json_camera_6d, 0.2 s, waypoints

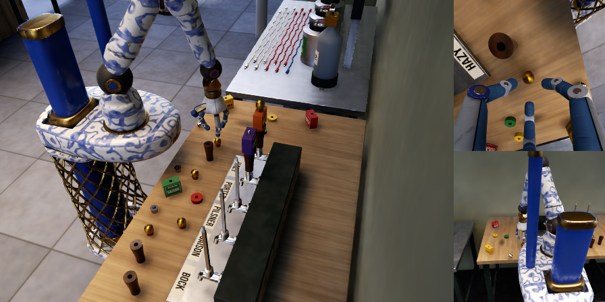R -41 -86 1404, 5 75 66, -23 -64 74, 47, tips 0 -31 147, 27 16 146, -27 16 147. Base. Camera 941, -4 -75 -66
{"arm": {"position": [-0.041, -0.086, 1.404], "rotation": [-0.972, 0.186, -0.141, -0.229, -0.636, 0.737], "gripper": 0.047, "thumb": [0.000, -0.031, 0.147], "index": [0.027, 0.016, 0.146], "middle": [-0.027, 0.016, 0.147]}, "base": [0.000, 0.000, 0.000]}

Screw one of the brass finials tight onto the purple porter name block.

{"arm": {"position": [-0.036, -0.044, 1.441], "rotation": [-0.974, 0.178, -0.141, -0.224, -0.637, 0.738], "gripper": 0.039, "thumb": [0.000, -0.028, 0.146], "index": [0.025, 0.014, 0.146], "middle": [-0.023, 0.014, 0.146]}, "base": [0.000, 0.000, 0.000]}
